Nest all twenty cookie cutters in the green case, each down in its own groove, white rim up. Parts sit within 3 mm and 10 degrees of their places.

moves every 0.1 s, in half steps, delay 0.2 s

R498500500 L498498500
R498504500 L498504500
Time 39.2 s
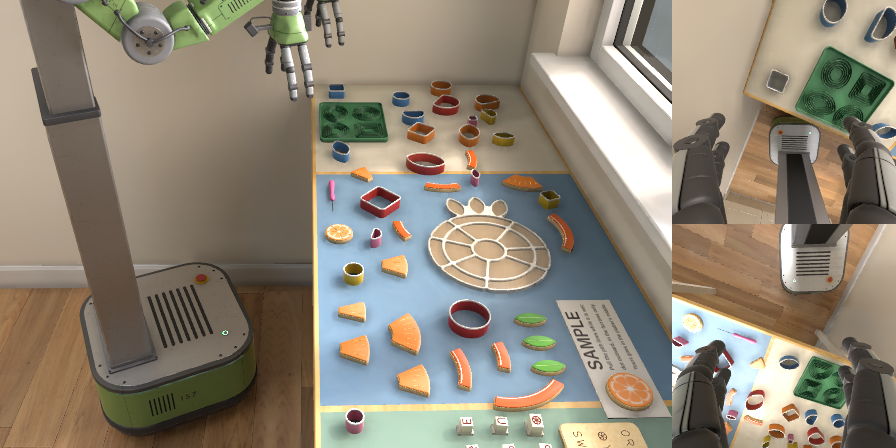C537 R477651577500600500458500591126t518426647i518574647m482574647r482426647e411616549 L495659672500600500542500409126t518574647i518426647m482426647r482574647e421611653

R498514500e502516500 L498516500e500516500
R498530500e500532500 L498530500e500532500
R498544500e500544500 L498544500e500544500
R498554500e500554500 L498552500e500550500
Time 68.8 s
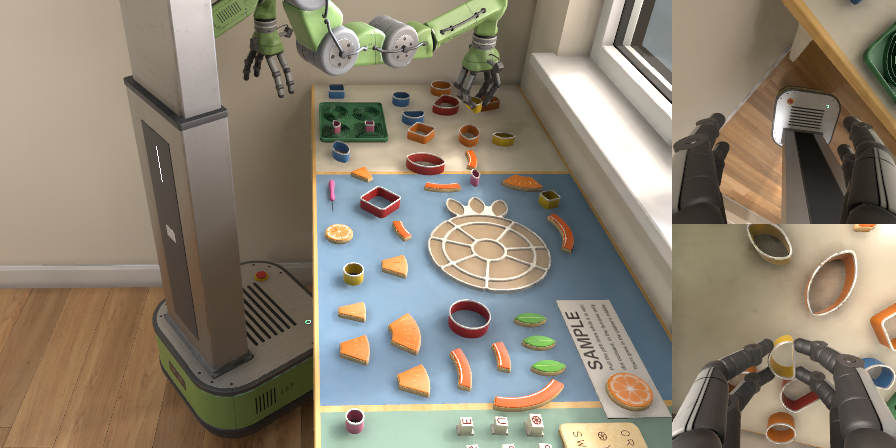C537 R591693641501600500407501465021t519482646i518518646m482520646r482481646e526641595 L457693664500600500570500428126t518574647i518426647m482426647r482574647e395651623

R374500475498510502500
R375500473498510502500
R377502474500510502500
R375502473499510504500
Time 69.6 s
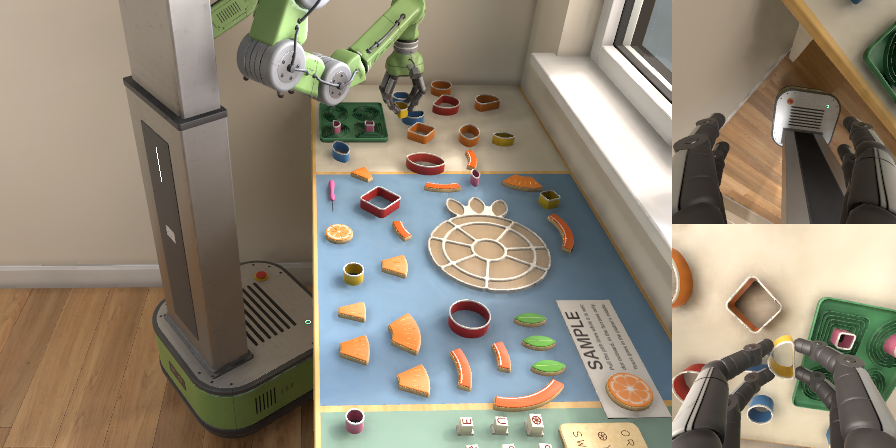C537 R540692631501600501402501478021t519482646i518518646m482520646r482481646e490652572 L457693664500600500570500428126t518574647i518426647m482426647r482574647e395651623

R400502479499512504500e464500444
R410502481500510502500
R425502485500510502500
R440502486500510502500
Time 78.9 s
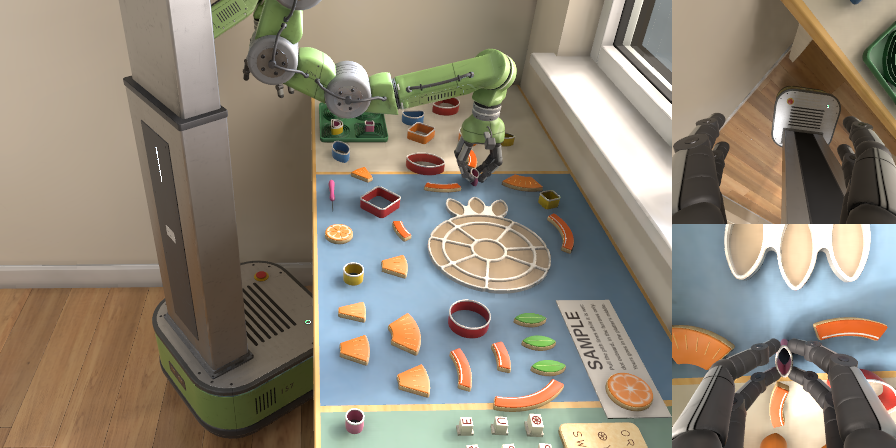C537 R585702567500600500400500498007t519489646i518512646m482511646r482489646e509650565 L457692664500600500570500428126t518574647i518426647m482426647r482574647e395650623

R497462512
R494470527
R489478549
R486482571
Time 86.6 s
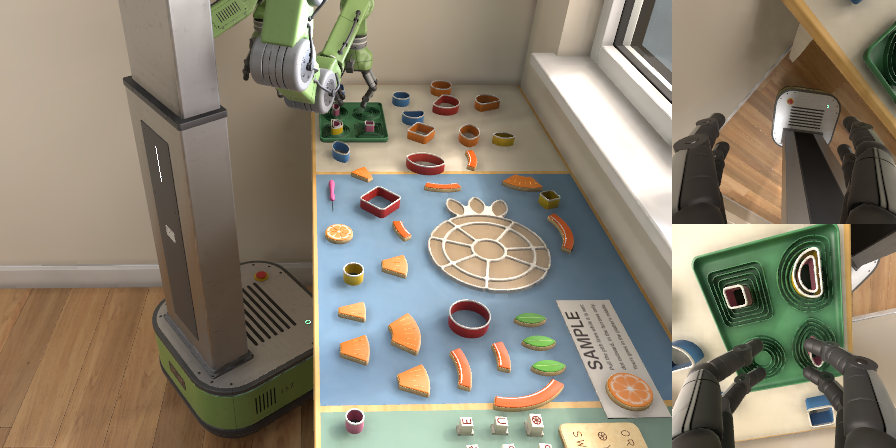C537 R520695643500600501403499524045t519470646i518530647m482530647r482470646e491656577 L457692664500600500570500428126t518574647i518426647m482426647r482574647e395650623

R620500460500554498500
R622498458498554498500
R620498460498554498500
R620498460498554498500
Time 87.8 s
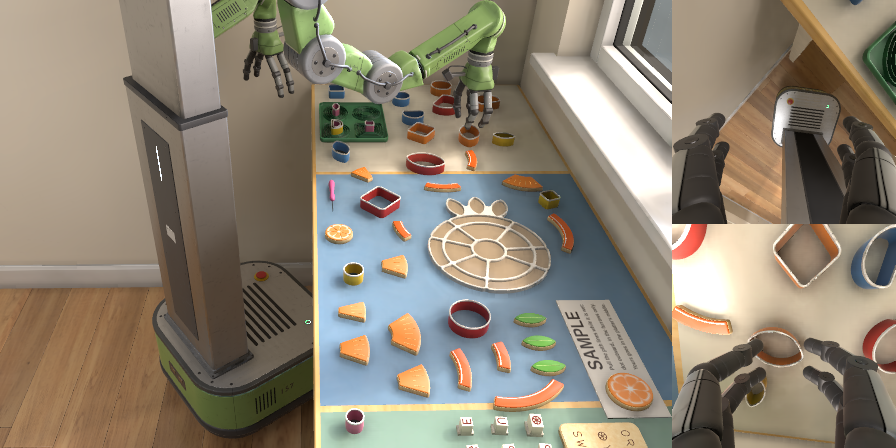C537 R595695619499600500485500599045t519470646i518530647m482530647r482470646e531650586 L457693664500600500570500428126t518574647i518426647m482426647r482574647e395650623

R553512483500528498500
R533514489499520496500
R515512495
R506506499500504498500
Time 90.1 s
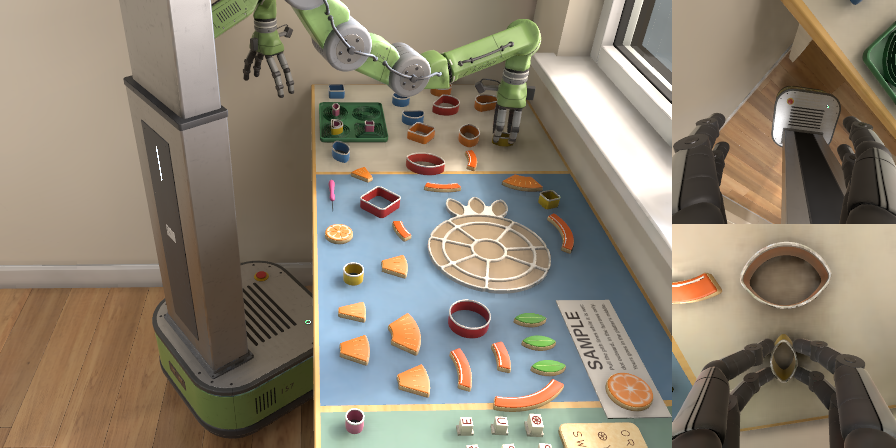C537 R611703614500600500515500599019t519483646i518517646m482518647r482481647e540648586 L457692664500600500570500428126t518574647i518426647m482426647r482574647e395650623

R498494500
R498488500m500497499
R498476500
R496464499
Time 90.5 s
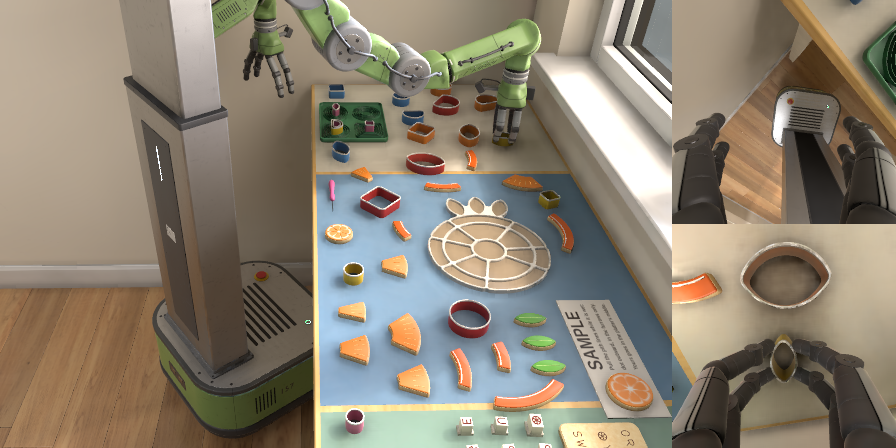C537 R611702614500600500515500599018t519483646i518517646m482518646r482481646e540648586 L457692664500600500570500428126t518574647i518426647m482426647r482574647e395650623

R485462503500494500500
R472468508500488500500
R449478515500478500500
R429484523500470500500
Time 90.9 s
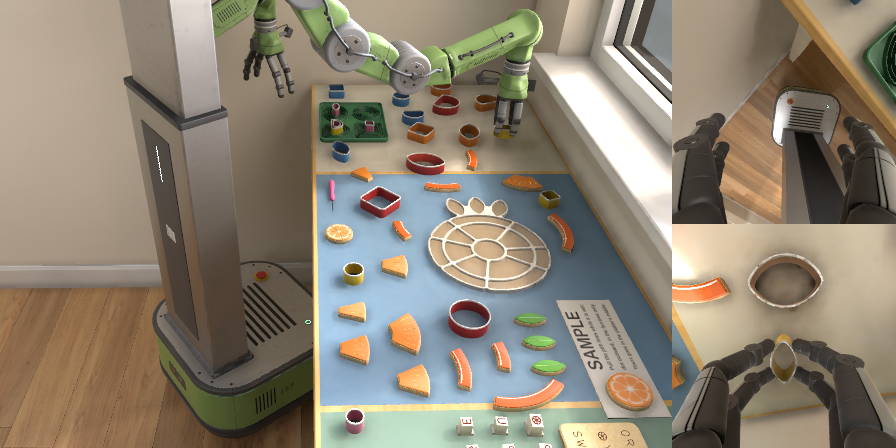C537 R609696614500600500513500599018t519483646i518517646m482518646r482481646e538647586 L457692664500600500570500428126t518574647i518426647m482426647r482574647e395650623

R409490528500460500500
R394494533498454500500
R380498538498452502500
R374500541500452502500
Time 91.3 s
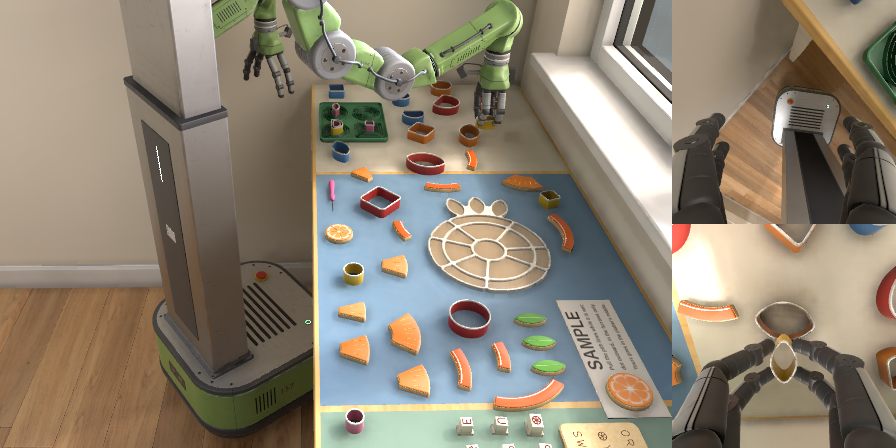C537 R594693619501600501489499599018t519483646i518517646m482518646r482481646e525653585 L457692664500600500570500428126t518574647i518426647m482426647r482574647e395650623

R371500542500452502500
R369500542500452502500
R371500542500452502500r500503499
R372502540500450502500
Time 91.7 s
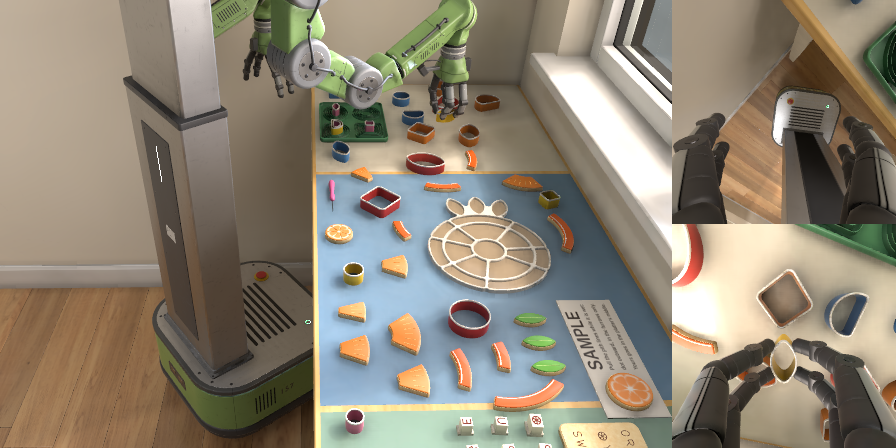C537 R568692628501600500456500590018t519483646i518517646m482518646r482481646e507656583 L457693664500600500570500428126t518574647i518426647m482426647r482574647e395650623

R370502540499450504500
R370502540499452504500
R376500539500452502500
R385502537500450502500
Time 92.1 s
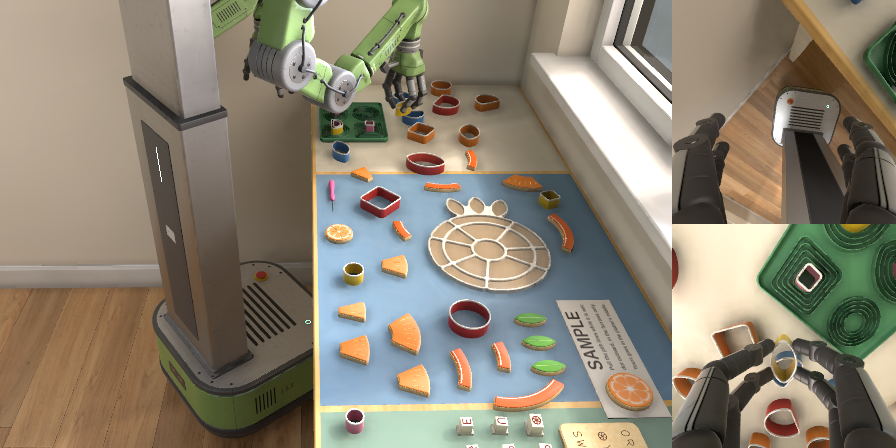C537 R541692636501600500427501569018t519483646i518517646m482518646r482482646e495657579 L457693664500600500570500428126t518574647i518426647m482426647r482574647e395650623

R396502534502450502500
R407502530502452502500m500498500
R422500525500452502500
R438500521500452502500
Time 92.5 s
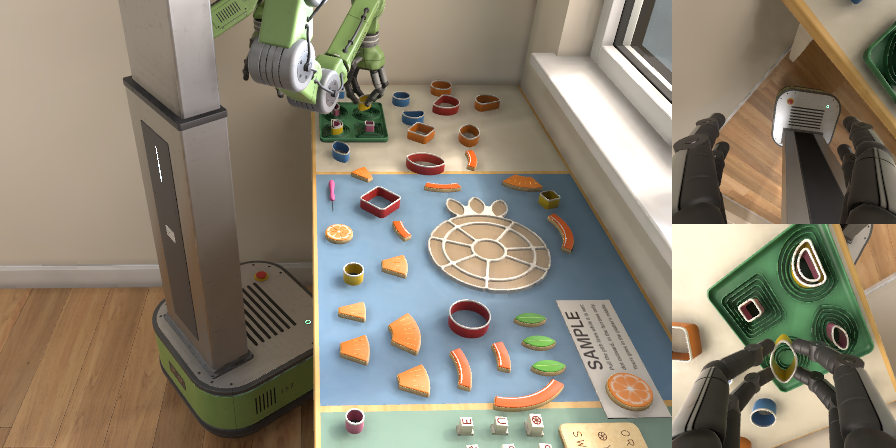C537 R518693643501600500408501539018t519483646i518517646m482518646r482482646e489657577 L457693664500600500570500428126t518574647i518426647m482426647r482574647e395650623

R454500514500458502500m500497499
R465500510502464502500
R478502507502474502500
R487506503500482500500
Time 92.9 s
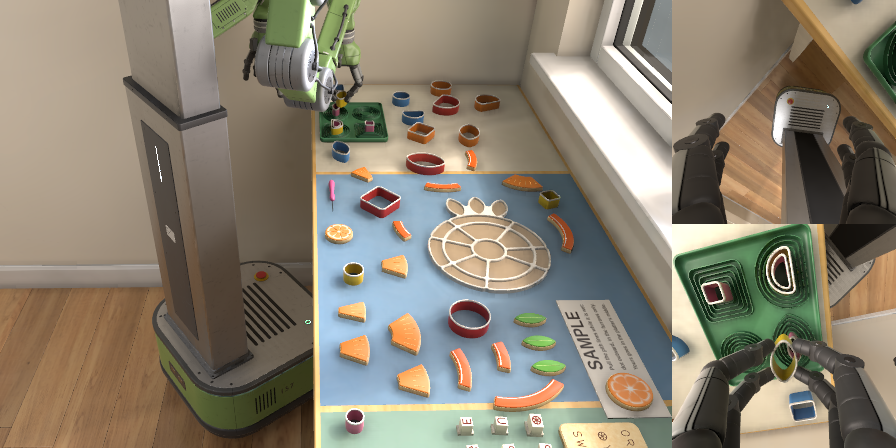C537 R506693648500600500400500508018t519483646i518517646m482518646r482482646e488656578 L457693664500600500570500428126t518574647i518426647m482426647r482574647e395650623

R494506501500490500500
R496504501
hold
hold
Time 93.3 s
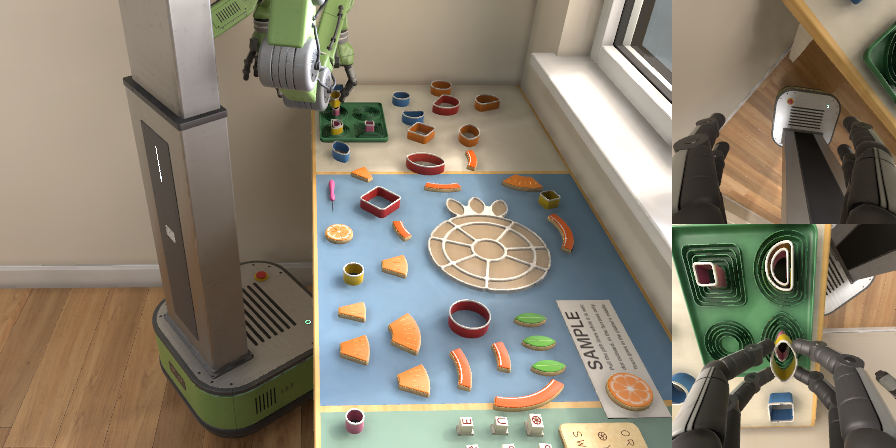C537 R503694648500600500400500496018t519483646i518517646m482518646r482482646e487656578 L457692664500600500570500428126t518574647i518426647m482426647r482574647e395650623

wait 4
R500500498
R501500496
hold
R500500498
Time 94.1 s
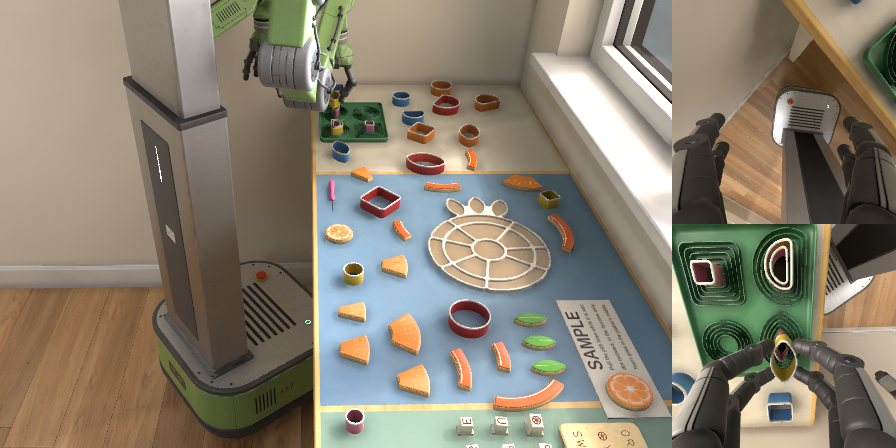C537 R503694648500600500400500497018t519483646i518517646m482518646r482482646e487656577 L457693664500600500570500428126t518574647i518426647m482426647r482574647e395650623

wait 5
R503502497
R505504495500498500500
R503508497
R500512498e499502496
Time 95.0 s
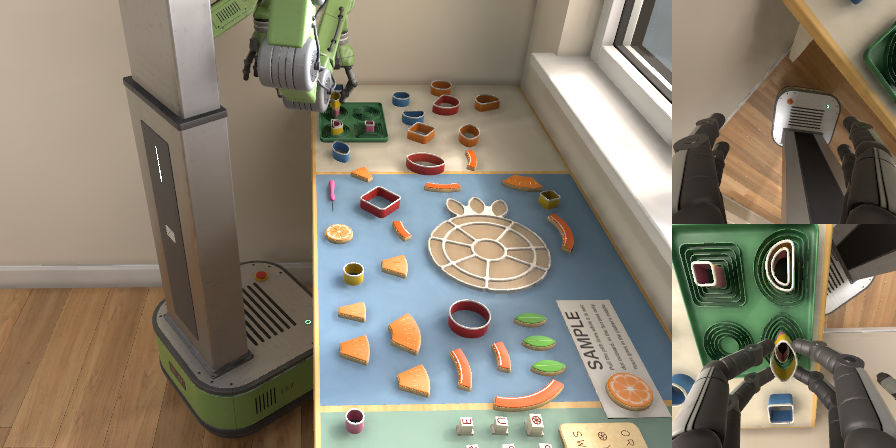C537 R504695648500600500400500496018t519483646i518517646m482518646r482482646e487657577 L457693664500600500570500428126t518574647i518426647m482426647r482574647e395650623

R500520500e499502494
R500524498
R500522498
R500514500
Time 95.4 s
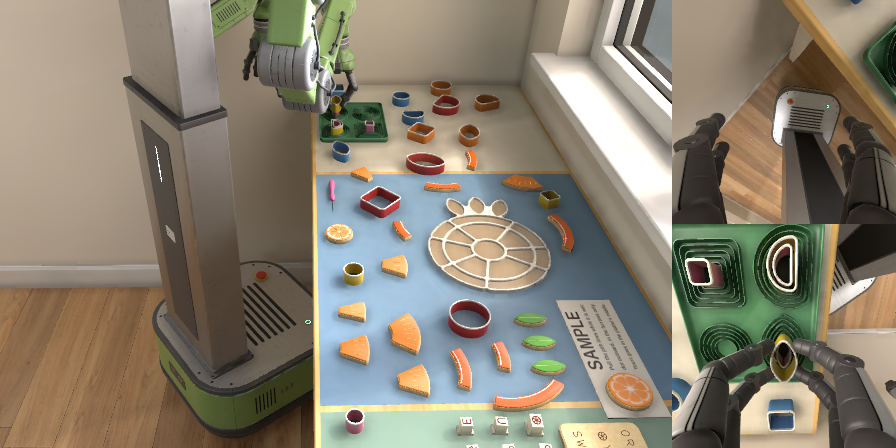C537 R504699648500600500400500496018t519483646i518517646m482518646r482482646e487657576 L457693664500600500570500428126t518574647i518426647m482426647r482574647e395650623

R500510500i500499500
R500506500
hold
hold
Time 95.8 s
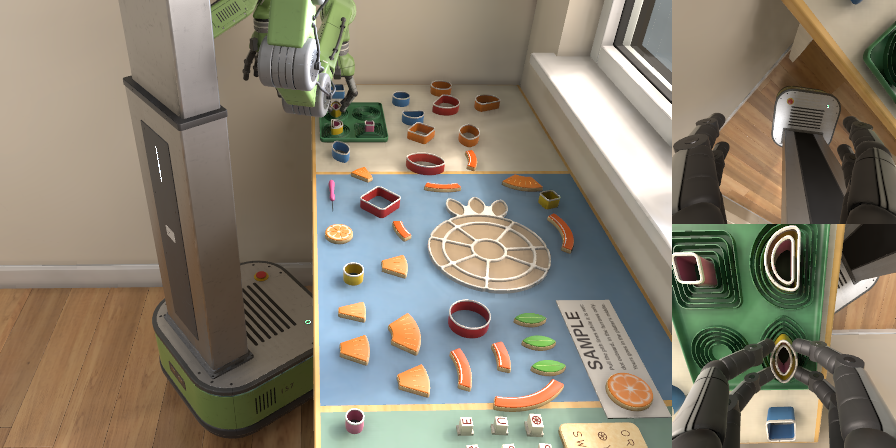C537 R504701648500600500400500496019t519483646i518517646m482518646r482482646e487659576 L457692664500600500570500428126t518574647i518426647m482426647r482574647e395650623

hold
R500502498i500499500m500499500r500502500
R500504498t500501500i500500499m500499500r500501500
Rt500499500i500501500m500501500r500499500
Rt500498500i500502500m500502500r500498500
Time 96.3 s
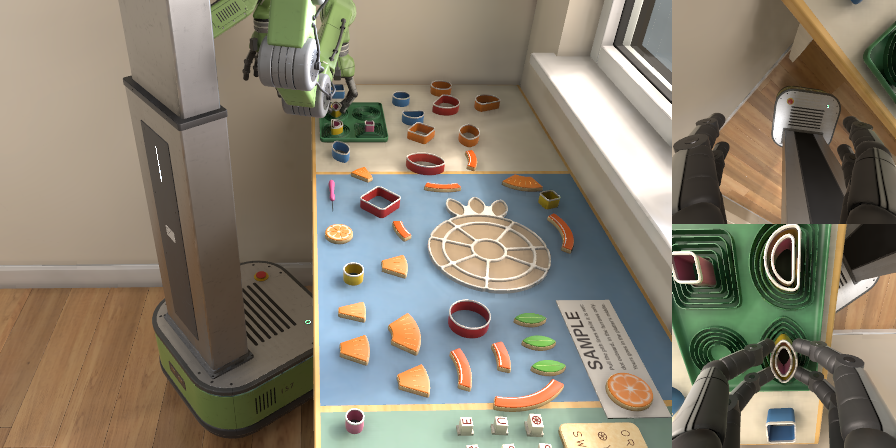C537 R504702648500600500400500496019t519483646i518517646m482518646r482481646e487659576 L457692664500600500570500428126t518574647i518426647m482426647r482574647e395650623

R498498500t500497500i500503500m500503500r500497500
R500494500t500496500i500504500m500503500r500497500
R500482498t500491500i500509500m500509500r500491500
R503470497t500486501i500514501m500514500r500486500
R512470494500506500500i500512501r500489500
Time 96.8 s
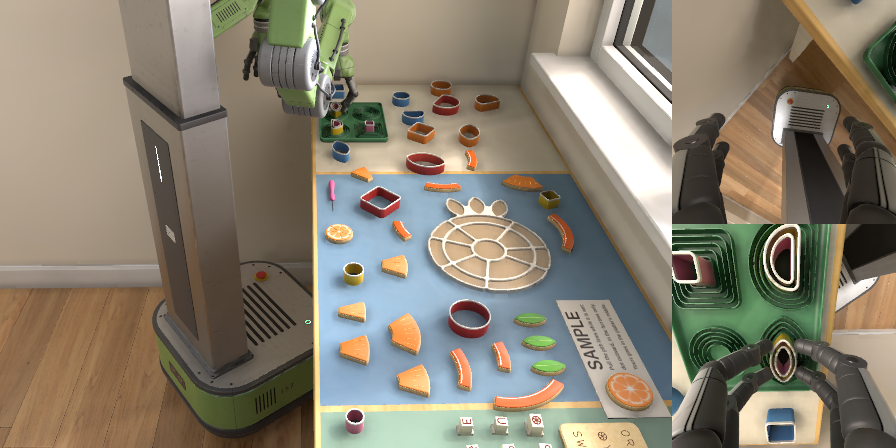C537 R504701648500600500400500496026t519479646i518521646m482522647r482478646e487658576 L457693664500600500570500428126t518574647i518426647m482426647r482574647e395650623

R525478491500510500500r500493500
R549486484500518498500t500497500e505484495 Le500502500
R571490477500522498500i500502500
R589494469500526498500
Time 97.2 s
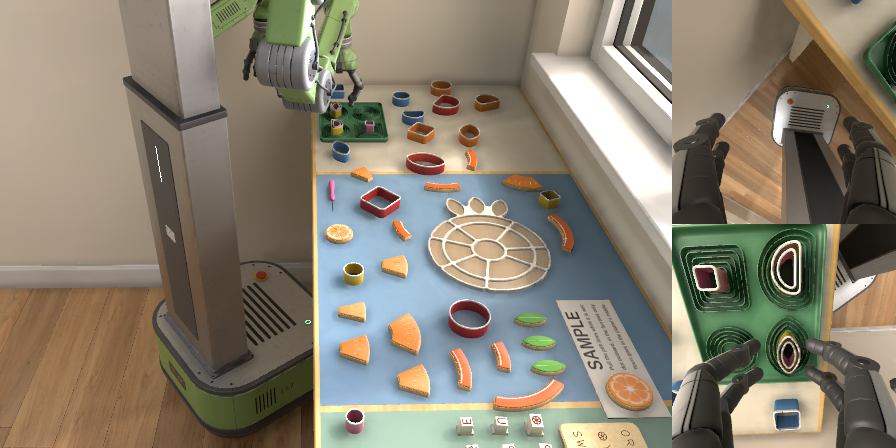C537 R508695647500600500400500501052t519466647i518534647m482534647r482466646e488655576 L457693664500600500570500428126t518574647i518426647m482426647r482574647e395650623

R605498464501526496500
R618498461501526496500
R627500457501526496500
R627500455501526494500
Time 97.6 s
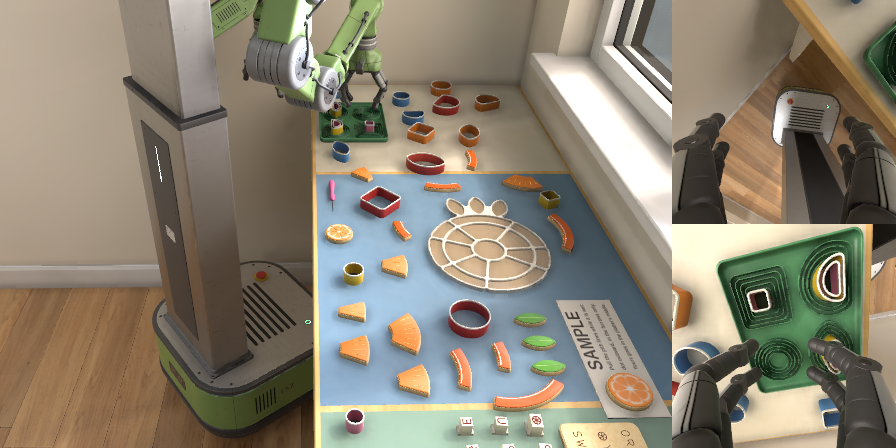C537 R528694640501600501402501519054t519465647i518535647m482535647r482465646e492654576 L457693664500600500570500428126t518574647i518426647m482426647r482574647e395651623

R626498451501526494500
R621498439503526495500
R617498428503526495500
R604500415501526496500
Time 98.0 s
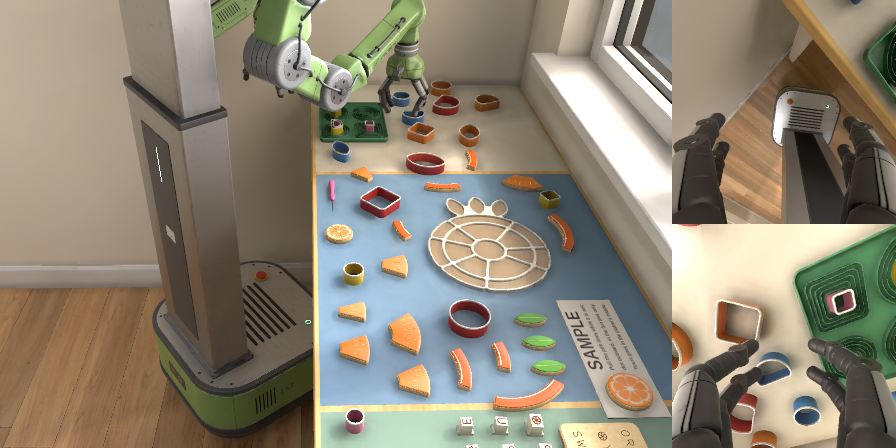C537 R554694631503600502407502538054t519465647i518535647m482535647r482465646e500654578 L457693664500600500570500428126t518574647i518426647m482426647r482574647e395651623

R594498403501526496500
R586500395501526494500
R581498389503526495500
R577498386503528497500
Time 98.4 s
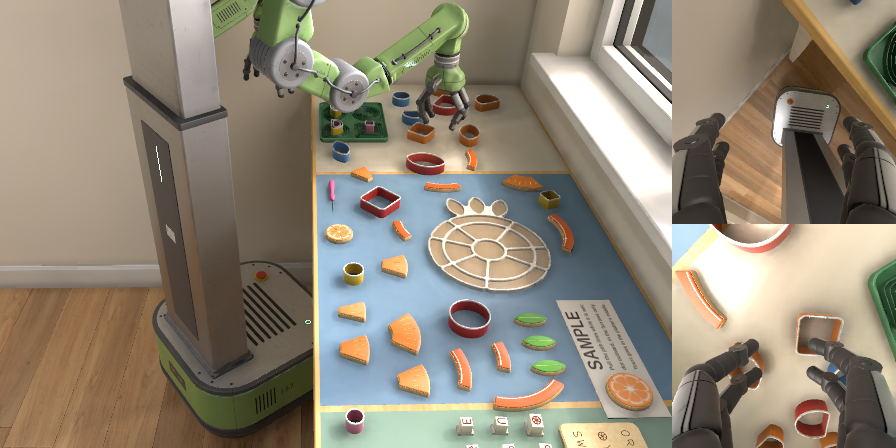C537 R576695612505600503416503554054t519465647i518535647m482535647r482465646e508654575 L457693664500600500570500428126t518574647i518426647m482426647r482574647e395651623

R575498388501526496500
R575498388501526496500
R575498388503526497500
R575498388503526497500
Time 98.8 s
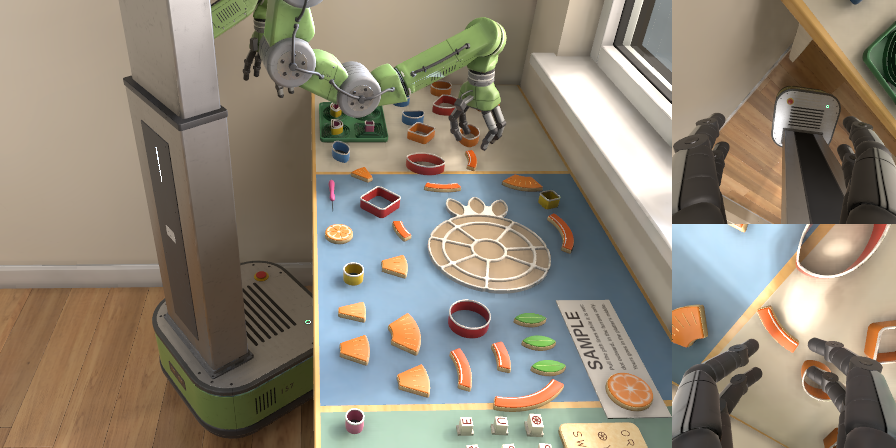C537 R592695589508600504428503570054t519465647i518535647m482535647r482465646e516653570 L457692664500600500570500428126t518574647i518426647m482426647r482574647e395651623

R575498388503526497500
R572498393503526497500
R566498400501526496500
R557502414501526496500
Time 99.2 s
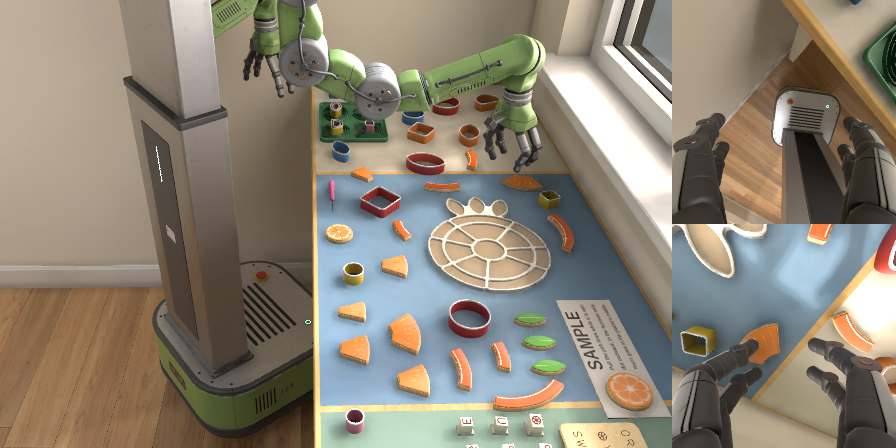C537 R608695565510599505443501582054t519465647i518535647m482535647r482465646e529650562 L457692664500600500570500428126t518574647i518426647m482426647r482574647e395651623

R547508431503526497500
R534514452503520497500
R521514470501514496500
R509510486500508498500
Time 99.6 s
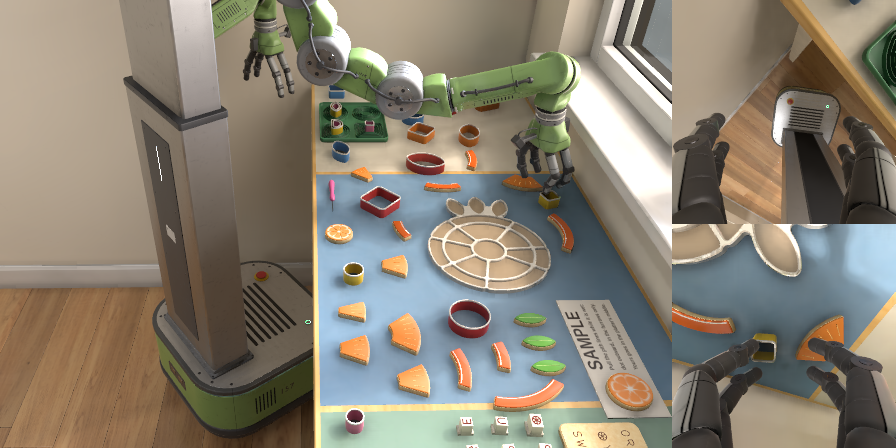C537 R620696548512599505459500591054t519465647i518535647m482535647r482465646e538646555 L457692664500600500570500428126t518574647i518426647m482426647r482574647e395651623

R503504495
hold
hold
hold
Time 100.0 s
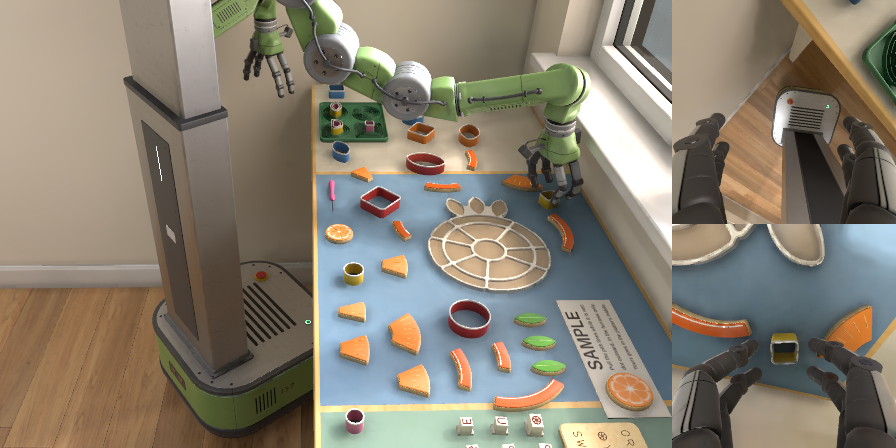C537 R623698545513599506463500593054t519465647i518535647m482535647r482465646e539646554 L457692664500600500570500428126t518574647i518426647m482426647r482574647e395650623

hold
R498498502500502500500
R495498503
R495496503
hold
